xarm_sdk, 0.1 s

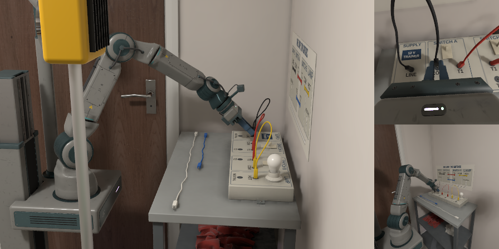R 669 191 953, 72 -1 -70, -1 -100 0, 11. Base. Camera 595 -1491 1482, -9 95 -29, 100 10 0
arm.set_servo_cartesian([668.9, 191.2, 953.0, -179.8, -45.8, -0.8])
arm.set_gripper_position(83)
base.move(0.0, 0.0, 0.0)

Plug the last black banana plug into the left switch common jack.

arm.set_servo_cartesian([667.7, 190.9, 950.5, -180.1, -48.1, -0.6])
arm.set_gripper_position(0)
